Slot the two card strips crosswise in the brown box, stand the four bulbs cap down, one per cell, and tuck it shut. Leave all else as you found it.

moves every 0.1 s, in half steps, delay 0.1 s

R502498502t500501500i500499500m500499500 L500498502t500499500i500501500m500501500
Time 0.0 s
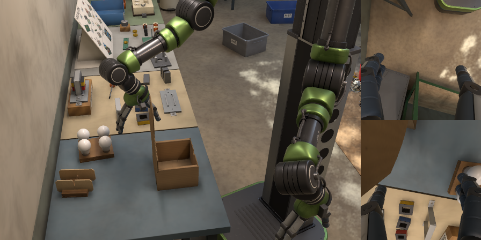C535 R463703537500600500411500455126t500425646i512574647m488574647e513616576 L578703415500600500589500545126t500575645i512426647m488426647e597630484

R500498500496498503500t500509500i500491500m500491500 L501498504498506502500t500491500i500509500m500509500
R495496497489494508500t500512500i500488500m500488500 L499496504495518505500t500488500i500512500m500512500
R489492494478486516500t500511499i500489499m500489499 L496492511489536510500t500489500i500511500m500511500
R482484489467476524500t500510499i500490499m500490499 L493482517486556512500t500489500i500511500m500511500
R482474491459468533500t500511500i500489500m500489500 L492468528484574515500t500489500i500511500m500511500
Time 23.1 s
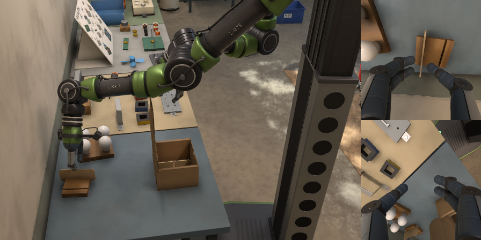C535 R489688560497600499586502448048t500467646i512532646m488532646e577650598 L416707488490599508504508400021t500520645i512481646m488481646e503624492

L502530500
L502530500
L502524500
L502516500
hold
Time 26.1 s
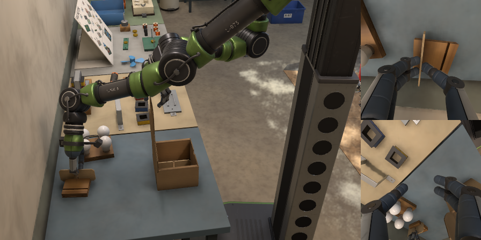C535 R474691556496600500586503449048t500467646i512532646m488532646e565649591 L416714488490599508503508400000t500508645i512492646m488492647e500621492

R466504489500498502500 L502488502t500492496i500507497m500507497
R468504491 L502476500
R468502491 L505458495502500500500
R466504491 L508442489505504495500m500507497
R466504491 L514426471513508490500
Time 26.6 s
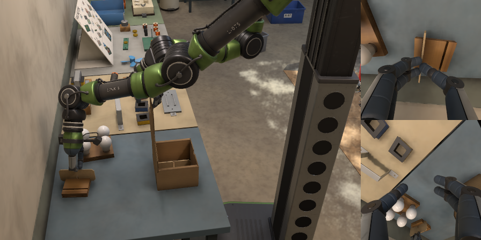C535 R467692554495600500586504450048t500467646i512532646m488532646e560649588 L416709487490599508502509400000t500504643i512495645m488495645e503624492

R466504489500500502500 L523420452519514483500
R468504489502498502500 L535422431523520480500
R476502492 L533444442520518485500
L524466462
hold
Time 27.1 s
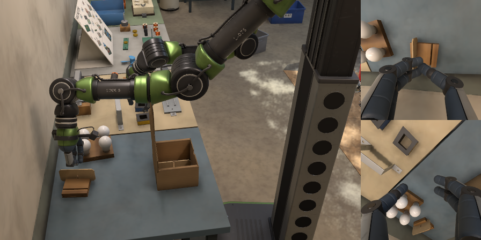C535 R461693552495600501587505451048t500467646i512532646m488532646e555648585 L421696478501598521494521402000t500504643i512495645m488495645e508628484

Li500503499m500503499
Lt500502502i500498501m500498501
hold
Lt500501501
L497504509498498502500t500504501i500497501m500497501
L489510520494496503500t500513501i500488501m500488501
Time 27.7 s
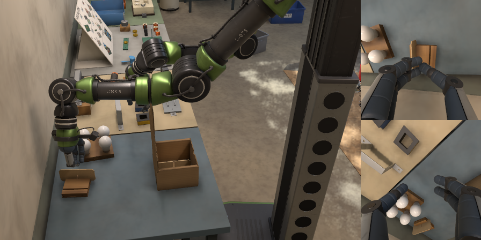C535 R461693552495600501587505451048t500467646i512532646m488532646e555647585 L422696477502598522493522403000t500506644i512494646m488494646e508629484

L480528542487490508500t500521501i500481501m500481501
L471544559480486515500t500519500i500482500m500482500
L476552563479484518500t500512500i500488500m500488500
L482548550481488517500
L493532532488492512500
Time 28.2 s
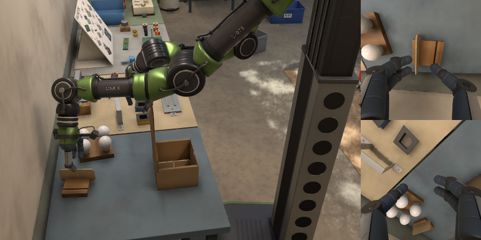C535 R461693552495600501587505451048t500467646i512532646m488532646e555647585 L417703485494599512500512401037t500528645i512473647m488474647e504625490

L499518516
L501506506499498504500
hold
hold
hold
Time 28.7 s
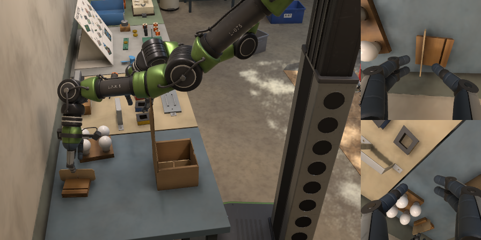C535 R461693552495600501587505451048t500467646i512532646m488532646e555648585 L416706488489599508502508400039t500529645i512472647m488472647e504625492

L502504502t500495500i500505500m500505500
L504510501
L504520501498500500500t500495500i500505500m500505500
L504528501t500495500i500505500m500505500
L502532502t500495500i500505500m500505500
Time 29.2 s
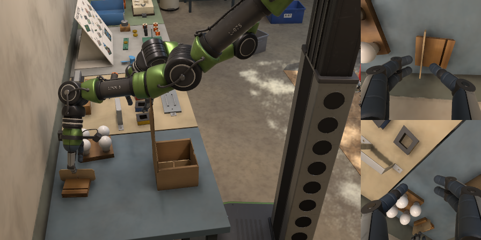C535 R461693552495600501587505451048t500467646i512532646m488532646e555647585 L416709488489599508502508400028t500523645i512478647m488478647e503624492

L502530500t500495500i500505500m500505500
L504524499t500495500i500505500m500505500
L502516500t500495500i500505500m500505500
Lt500495500i500505500m500505500
L504502501t500495500i500505500m500505500
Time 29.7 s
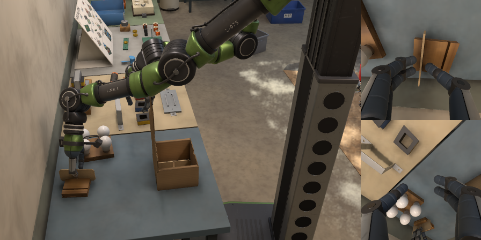C535 R461693552495600501587505451048t500467646i512532646m488532646e555648585 L416714488489599507502507400013t500515645i512485647m488485647e499620493

Lt500495500i500505500m500505500
Lt500495500i500505500m500505500
Lt500495500i500505500m500505500
Lt500495500i500505500m500505500
Lt500499500i500501500m500501500
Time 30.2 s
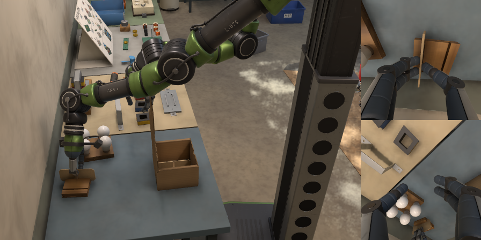C535 R461693552495600501587505451048t500467646i512532646m488532646e555647585 L416714488489599507502507400000t500509646i512491647m488492647e499620493

Lt500496498i500503498m500503498
Lt500492496i500506497m500506497
Lt500490495i500508496m500507496
Lt500491496i500507497m500507497
Li500508497m500508497
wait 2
R498500500 L504490499
R494500499 L502480500
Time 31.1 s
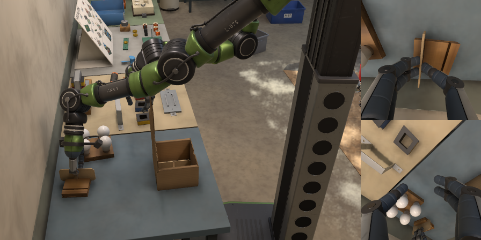C535 R461693552495600501587505451048t500467646i512532646m488532646e555647585 L416714488489599507502507400000t500508645i512492646m488492646e500620493

R487500496 L504464497
R481502495 L505448495502502498500
R477502494 L511432482507508491500
R474502492 L519418465514514484500
R472502492500498502500 L531414442519520479500
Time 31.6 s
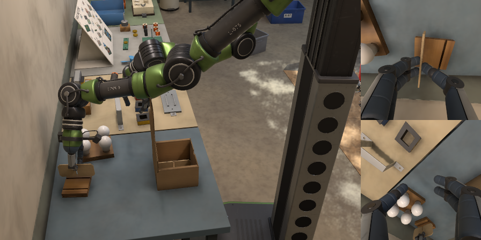C535 R458694551495600501587505451048t500467646i512532646m488532646e551647583 L416706487492599509500509400000t500508645i512492646m488492646e505625490

R472504492 L546418424522526474500
R472502492 L564430407520530476500
R472502492 L579444398519532479500
R473502494 L594460395516532483500
R473502494 L605476398514532488500
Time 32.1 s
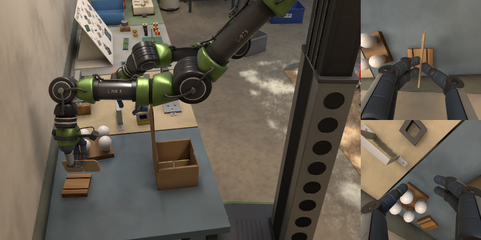C535 R452695549494600501587505452048t500467646i512532646m488532646e547645581 L427692471509597522485523404000t500508645i512492646m488492646e512632480

R473502494 L614488404511530490500
R473502494500498500500 L619498412507530493500
R472502492 L625506421503528493500
R473502494 L630512430499528494500
R473500494 L637516443497528494500
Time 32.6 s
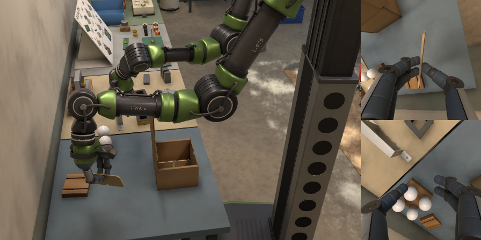C535 R446695548494600501588505452048t500467646i512532646m488532646e541643579 L449691453520595525468530410000t500508645i512492646m488492646e530641475

R473502494 L640518453495530495500
R473502494500498502500 L644516466495530495500
R473502494 L647514480493532497500
R473502494 L648508498494534499500
R471500495 L645500517492538501500
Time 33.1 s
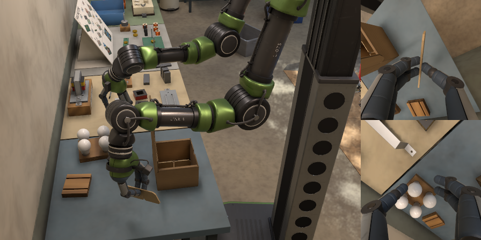C535 R440696546494600501588506453048t500467646i512532646m488532646e536640576 L477694445527595517451529418000t500508645i512492646m488492646e554649480

R473502494 L635488543495540505500
R471500495 L618476566495544509500
R473500494498498500500 L592464590500546514500
R471500497 L566454605503546518500
R473502494 L539450617507544521500
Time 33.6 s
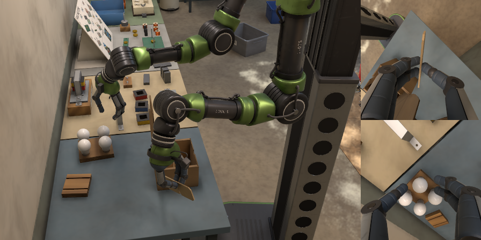C535 R435696545494600501588506453048t500467646i512532646m488532646e531637574 L500691455525597507428523434000t500508645i512492646m488492646e582648489

R473502494 L520450624512544522500
R473500494500498502500 L504458627516544522500
R473500494 L493466629518544521500
R475500494 L482484627517544519500
R477502496498498502500 L472502624515544518500
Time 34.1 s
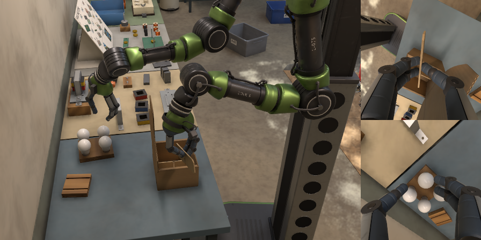C535 R429697544494600501589506454048t500467646i512532646m488532646e525634572 L502683478512599508409515460000t500508645i512492646m488492646e595646486

R477502496 L463524611513540516500
R479504497 L462542593510534513500
R481504497 L470556566508524509500
R483506497500498500500 L482562539
R488508498 L491562518
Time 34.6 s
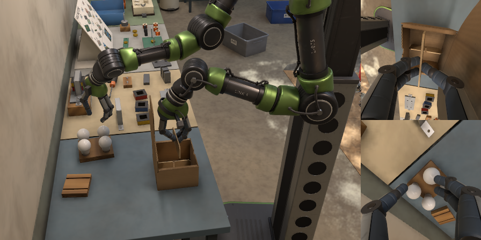C535 R424698543493600500589506455048t500467646i512532646m488532646e521631571 L495689497506599513402508484000t500508645i512492646m488492646e594646481

R492510499502498498500 L499558508500502502500
R494508499 L501548504
R498508500 L502538502
hold
hold
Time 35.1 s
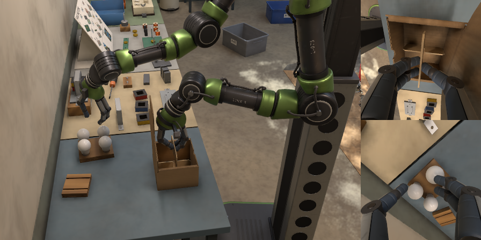C535 R422700542494600501590506456048t500467646i512532646m488532646e519629570 L495699498506599513401508486000t500508645i512492646m488492646e594646480

hold
hold
L502500502
hold
hold
hold
L500500502
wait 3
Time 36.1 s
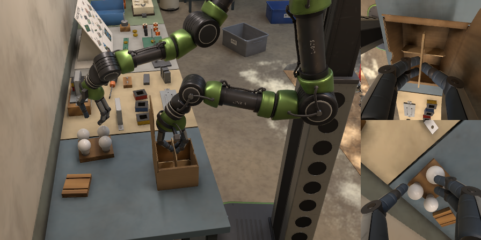C535 R422700542494600501590506456048t500467646i512532646m488532646e519628570 L494700498506599513401507485000t500508645i512492646m488492646e594646480

Rt500504502i500508501m500508501
Rt500505501
Rt500506501i500508501m500508501
Rt500508499i500508500m500508500
Rt500508499i500508500m500508500
Rt500507499i500508500m500508500
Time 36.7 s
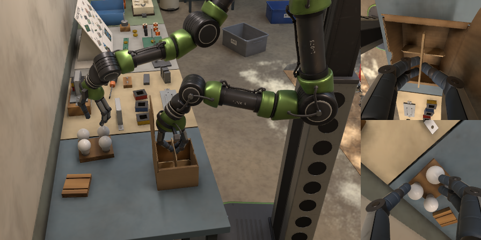C535 R422700542494600501590506456050t500475647i512542647m488542647e519628570 L494700498506599513401507485000t500508645i512492646m488492646e594646480

Rt500507500i500508500m500508500
Rt500506499i500508499m500508499
Rt500507499i500508499m500508499
Rt500507499i500507499m500507499
Rt500507499i500505500m500505500
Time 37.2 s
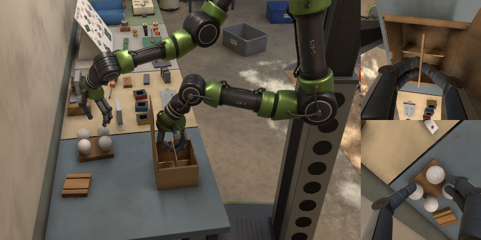C535 R422700542494600501590506456052t500486645i512554647m488554647e519628570 L494700498506599513401507485000t500508645i512492646m488492646e594646480

Rt500507499i500504500m500504500
Rt500507498i500503500m500503500
Rt500506498i500503500m500503500
R502500502i500503500m500503500
R502504502i500503500m500503500 L500502500500502500500
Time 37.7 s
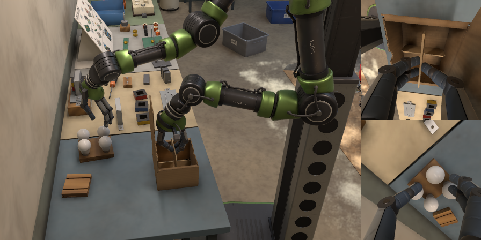C535 R422700542494600501590506456047t500496643i512560647m488560647e519628570 L494700498506599513401507485000t500508645i512492646m488492646e594646480

R502508502500500498500i500503500m500503500 L500506500500502498500
R502512502i500503500m500503500 L500508500
R502512502 L500510500
R502514502 L500510500
R505514503 L502510500
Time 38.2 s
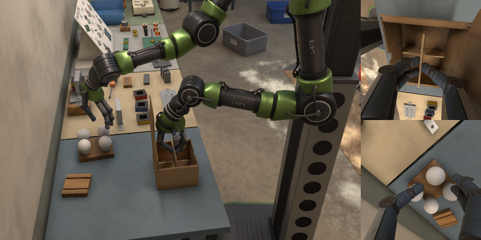C535 R422702542495600501590505456050t500497643i512564647m488564647e518628569 L494702498507599513401508486000t500508645i512492646m488492646e593646481

R504514501 L502508502
R504514501 L502510502
R502514502 L502510502
R502514502 L502512502
R502514502 L502512502
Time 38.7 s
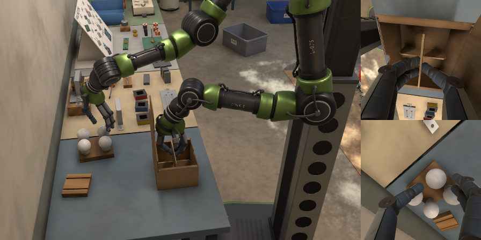C535 R423705542495600501590505456051t500497643i512564647m488564647e517627569 L494704498507599513401508486000t500508645i512492646m488492646e593646481

R502514502 L502512502
R500514502 L502512502
R502514502 L502512500
R502514502 L502514500
R502512502 L502516500
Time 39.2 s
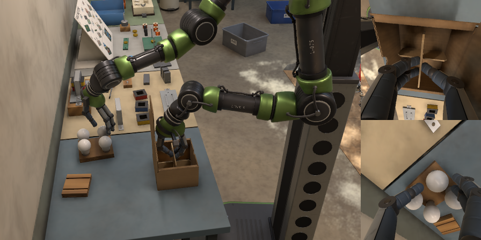C535 R423708542495600501590505456051t500497643i512564647m488564647e516626569 L494706498506599513401508486000t500508645i512492646m488492646e593646481

R502510500 L502516502
R502510502 L502516502
R502508502 L502516502
R502506502 L502516502
R502504502 L502514502
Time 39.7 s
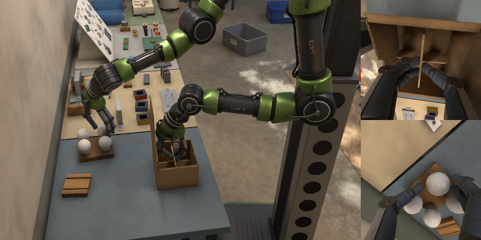C535 R423711542495600501590505456051t500497643i512564647m488564647e515625568 L494709498507599513401508486000t500508645i512492646m488492646e593646481

R502502500
hold
hold
hold
Rt500509495i500496501m500496501
hold
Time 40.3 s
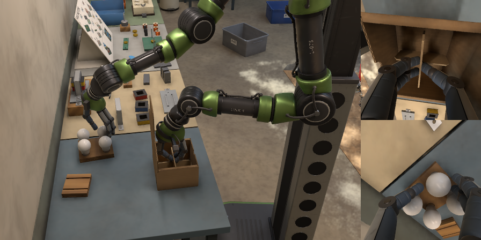C535 R423711542495600501590505456050t500497642i512564647m488564647e514624568 L494710498507599513401508486000t500508645i512492646m488492646e593646481

Rt500508495
Ri500498500m500498500
Rt500504497
Rt500504497i500499499m500499499
Rt500505497
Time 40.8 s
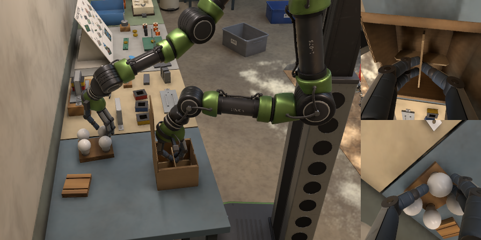C535 R423711542495600501590505456039t500506637i512561647m488561647e514624568 L494710498507599513401508486000t500508645i512492646m488492646e593646481

Rt500505497
Rt500504498
Rt500503499m500497501
hold
hold
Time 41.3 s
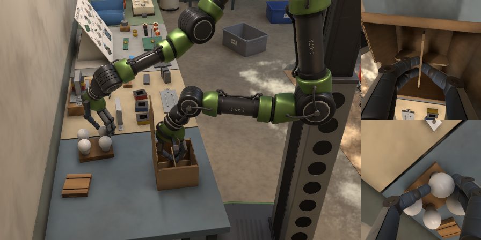C535 R423711542495600501590505456038t500508636i512563646m488563646e514624568 L494710498507599513401508486000t500508645i512492646m488492646e593646481

R500490502 Lt500496498i500504498m500504498
R500478502 Lt500501500i500501500m500501500
R502462502 Lt500501500i500498500m500498500
R504450501 Lt500502500i500497500m500497500
R509448503498502502500 Lt500503500i500496500m500496500
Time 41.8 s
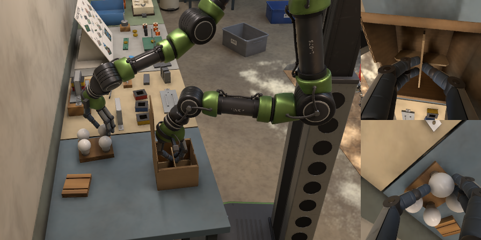C535 R422708542495600501590505456038t500508636i512563646m488563646e516626569 L494710498507599513401508486001t500509645i512491647m488491647e593646481

R513452506 Lt500506500i500495500m500495500
R517460507499502504500 L502492502498502500500t500507500
R524468510498502502500 L502484502496502499500t500507500i500497500m500497500
R531474513498502502500 L502474502492502499500t500504500
R537478516500502502500 L502466502490500500500t500500501
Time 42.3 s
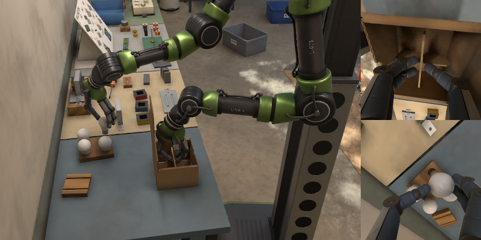C535 R425700543493600500589506455038t500508636i512563646m488563646e523632572 L494709498507599512401509487014t500517645i512486647m488486647e593646480

R546482519 L507468503488500500500
R552484520502502500500 L515474504488500500500
R558484519 L521484507488502498500t500499500
R560486519 L523496506489502498500
R563488516502502498500 L517504505
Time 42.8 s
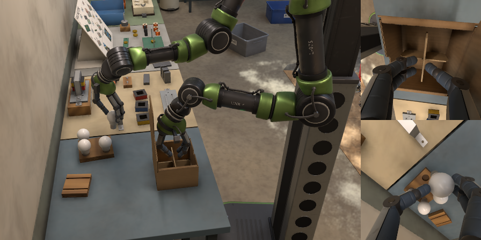C535 R434697547493600500588507454038t500508636i512563646m488563646e533639576 L496705499508600504401508487014t500516646i512485647m488485647e593646478

R565490516 L511512504
R565488514499502496500 L507518503498500500500
R567488513499502496500 L502520502
R566488509499502496500 L502522502
R566488508499502496500 L502522502t500501500
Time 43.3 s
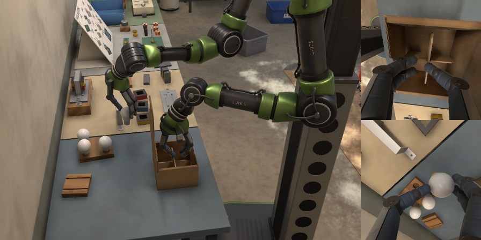C535 R446694549494600501588505453038t500508636i512563646m488563646e543644580 L498707499508600501401508487013t500515645i512485647m488485647e594646477

R565486504 L502522500
R567486501497504496500 L502522500t500502500
R566484495 L502520500
R566482493497504496500 L502518500
R563482488495504497500 Lt500502501
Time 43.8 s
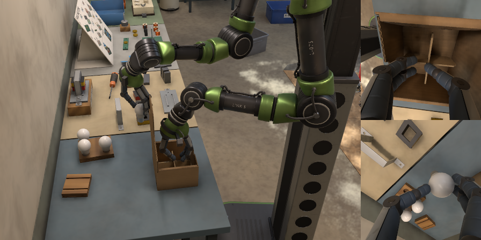C535 R459692550496600500587503451038t500508636i512563646m488563646e552647583 L498711499508600501401508487013t500515645i512485647m488485647e593646477

R562482484 Lt500502501
R562482480493504497500 L504498501t500503502
R561482476 L504488501
R558482470493504497500 L504466501500496498500
R555482467493504497500 L504442499500490500500t500502501
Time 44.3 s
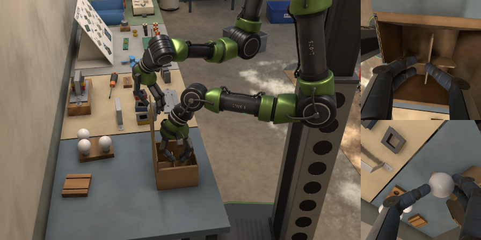C535 R471689546498600497586500449038t500508636i512563646m488563646e559648586 L498711499508600501401508487015t500517646i512485647m488485647e593646477

R552482461 L505420495502478502500t500499500
R548482458493502497500 L512412486505468503500t500499499
R545484454494502499500 L521420466505460503500
R541484451494504499500 L527436443502456502500t500499499
R538486447 L530458420500454500500
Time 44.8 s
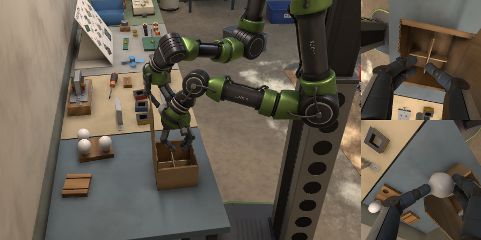C535 R480686538499600493585497447038t500508636i512563646m488563646e561649586 L499696496506600504405507470014t500517646i512485647m488485647e597645477

R533486444496504501500 L524474401498452498500
R531488442496504501500 L516484388496452499500
R531490440496504501500 L507488379494452501500
R529490441 L498490373492452503500
R527492439496502501500 L493490367493452505500
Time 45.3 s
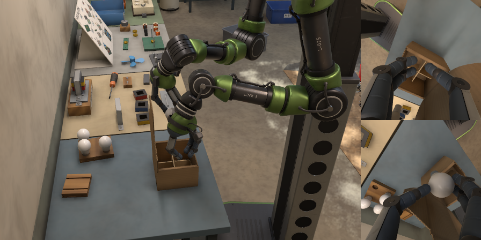C535 R486683527498599490584496445038t500508636i512563646m488563646e560648582 L502691476504600505419507441014t500516645i512485647m488485647e600644486

R525494439498502502500 L490490362491452506500
R525496439498504502500 L489490360493452505500
R522496438 L491490360493452507500
R524498437500504500500 L494490365493456507500
R522502438500504500500 L496492387493464507500
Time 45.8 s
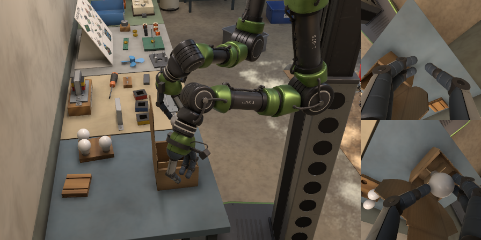C535 R491682514497599489582497444038t500508636i512563646m488563646e558647576 L500690449499600502442502418014t500516645i512485647m488485647e589647494

R522506438502504500500 L498494415495472505500
R521512442504504499500 L502496449
R517516445506504497500 L502496475
R513524453509506494500
R508532464511506494500
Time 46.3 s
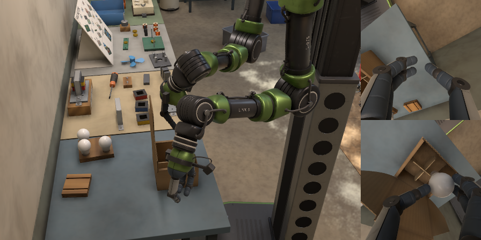C535 R494685502497600492581498441038t500508636i512563646m488563646e555644567 L500689436497600500455499411014t500516645i512485647m488485647e583648494

R505542479509504494500
R502548488507502495500
R501548496
R502538500
R502524502
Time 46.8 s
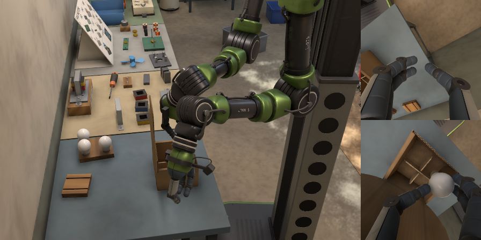C535 R495693498501600498579498439038t500508636i512563646m488563646e553642563 L500689435497600500455498411014t500516645i512485647m488485647e583648494

hold
hold
hold
hold
hold
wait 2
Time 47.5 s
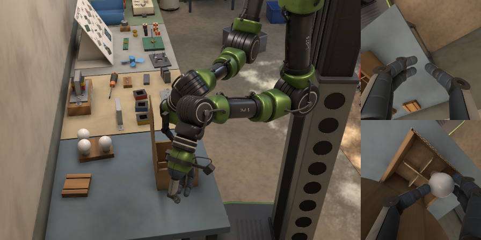C535 R495695499501600498579498439038t500508636i512563646m488563646e553642563 L500689435497600500455498411014t500516645i512485647m488485647e583648494

R501498504
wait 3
R502506502
R502516502500502502500
R504528501
R504536499501502504500
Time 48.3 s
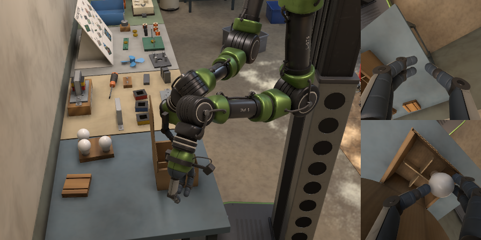C535 R495697499500600498579498439038t500508636i512563646m488563646e553642563 L500689435497600500455498411014t500516645i512485647m488485647e583648494

R502540500
R502542502
R502542502
R502542502
R502540502
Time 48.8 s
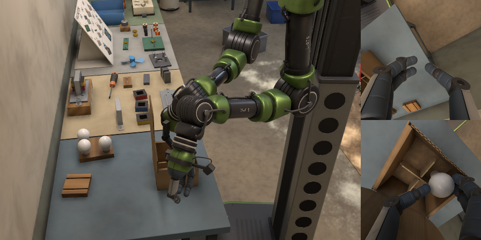C535 R495705499499600498579500438038t500508636i512563646m488563646e553642562 L500689435497600500455498411014t500516645i512485647m488485647e583648494

R502538502
R502530502
R503524504
R502516502
R502512502
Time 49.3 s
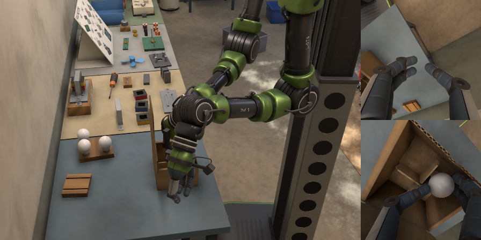C535 R495712499499600498579500438038t500508636i512563646m488563646e553641562 L500689435497600500455498411014t500516645i512485647m488485647e583648494

hold
hold
hold
hold
Rt500495503i500502500m500502500
Rt500493505
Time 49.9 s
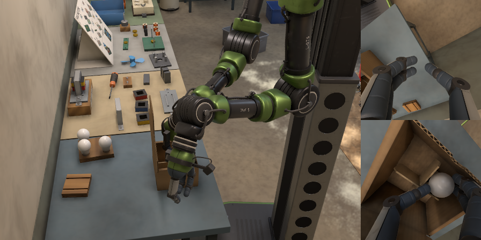C535 R495713498499600498579500438038t500508637i512563646m488563646e553641562 L500689435497600500455498411014t500516645i512485647m488485647e583648494

Rt500492505i500502500m500502500
Rt500494504i500502500
Rt500497502
Rt500501499
Rt500503498m500499500
